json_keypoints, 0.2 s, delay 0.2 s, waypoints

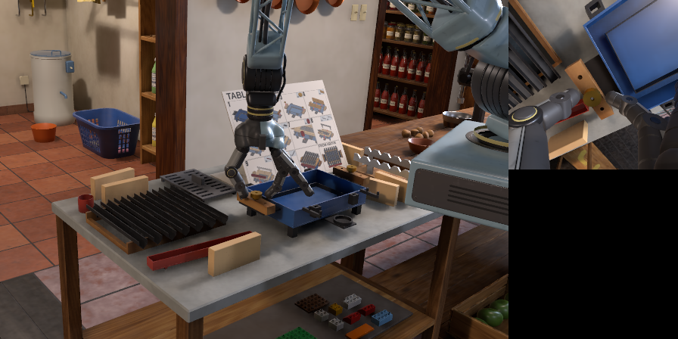R 580 30 106, -1 -2 -100, -77 -63 2, 37, tips 0 -32 176, 30 117 164, 0 29 178, -30 119 162. Base. Camera -73 1109 599, 49 -80 -33, -84 -54 5
{"arm": {"points": [581.7, 31.9, 225.8, 602.6, 48.2, 105.3, 558.2, 11.8, 106.4], "thumb": [0.0, -32.1, 175.7], "index": [30.3, 116.8, 163.5], "middle": [0.0, 28.6, 177.8], "ring": [-30.3, 119.0, 161.9]}, "base": [0.0, 0.0, 0.000]}

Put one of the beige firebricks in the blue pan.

{"arm": {"points": [582.0, 32.5, 226.1, 602.4, 48.6, 105.6, 559.1, 12.6, 106.6], "thumb": [0.0, -30.0, 175.7], "index": [30.3, 124.6, 157.3], "middle": [0.0, 28.8, 177.8], "ring": [-30.3, 124.5, 156.6]}, "base": [0.0, 0.0, -0.001]}
